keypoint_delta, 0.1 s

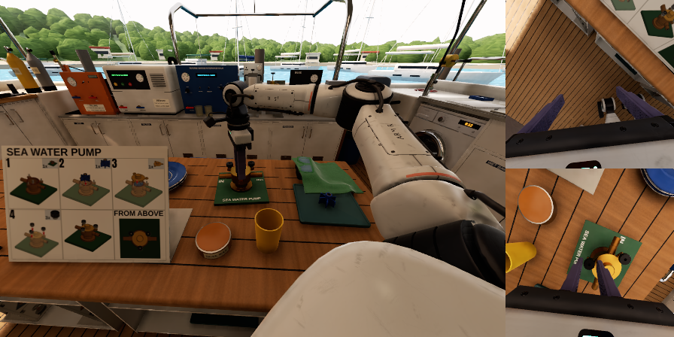R -44 336 495, 0 100 0, -29 0 96, 34. L -468 287 0, 0 100 0, 69 0 72, 128. Base. Head -46 33. Camera 446, 0 54 84, 100 0 0

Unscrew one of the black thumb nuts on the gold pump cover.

R500502500491501532510501467 L500500500 B500500500
